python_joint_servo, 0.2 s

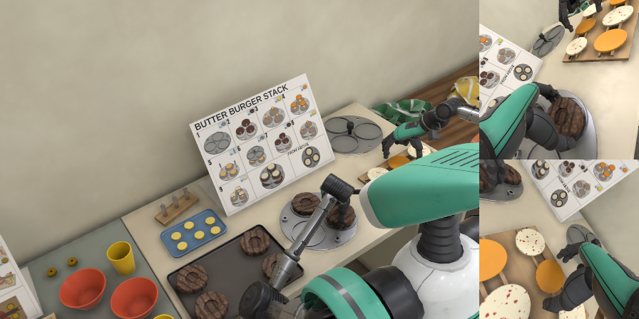R joints 100 82 -93 98 103 -52 -23, 529 -373 46, 0 -1 -100, 82 57 -1, 80, tips 15 -1 124, 24 94 126, 6 94 125, -10 40 66, -22 39 60. L joints 55 13 -55 113 30 -92 33, 453 -82 32, 0 0 -100, -82 58 0, 76, tips 15 -2 125, 23 -92 125, 6 -93 125, -10 -42 56, -22 -42 51. Torso joints 206. Base. Camera -290 501 1038, 71 -29 -64, -46 -88 -11
right.servo_j([1.746, 1.433, -1.626, 1.718, 1.795, -0.916, -0.407])
right.gripper.move(0.080)
right.move_thumb(0.015, -0.001, 0.124)
right.move_index(0.024, 0.094, 0.126)
right.move_middle(0.006, 0.094, 0.125)
right.move_ring(-0.010, 0.040, 0.066)
right.move_little(-0.022, 0.039, 0.060)
left.servo_j([0.968, 0.224, -0.959, 1.970, 0.516, -1.601, 0.575])
left.gripper.move(0.076)
left.move_thumb(0.015, -0.002, 0.125)
left.move_index(0.023, -0.092, 0.125)
left.move_middle(0.006, -0.093, 0.125)
left.move_ring(-0.010, -0.042, 0.056)
left.move_little(-0.022, -0.042, 0.051)
torso.move(0.206)
base.move(0.000, 0.000, 0.000)

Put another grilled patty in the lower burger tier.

right.move_thumb(0.015, 0.000, 0.124)
right.move_index(0.023, 0.095, 0.126)
right.move_ring(-0.010, 0.041, 0.066)
right.move_little(-0.021, 0.039, 0.060)
left.servo_j([0.965, 0.226, -0.954, 1.971, 0.519, -1.595, 0.574])
left.gripper.move(0.061)
left.move_thumb(0.016, -0.013, 0.125)
left.move_index(0.024, -0.086, 0.126)
left.move_middle(0.006, -0.089, 0.125)
left.move_ring(-0.011, -0.043, 0.056)
left.move_little(-0.021, -0.041, 0.051)
